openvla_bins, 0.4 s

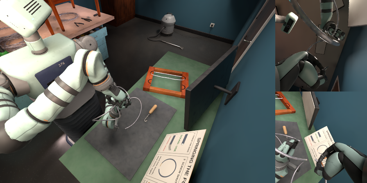R -86 58 515, -23 67 71, 95 31 1, 0, tips 15 31 92, 16 42 92, 6 38 53. L -36 32 623, 90 -35 -27, 43 80 42, 0, tips 15 -31 90, 16 -42 91, 6 -38 53. Base. Camera 834, 1 -65 -76

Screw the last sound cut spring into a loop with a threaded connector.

124 139 141 132 111 147 0 128 128 128 128 128 128 128 128 128 123 135 131 124 138 145 0 128 128 128 128 128 128 128 128 128 128 128 128
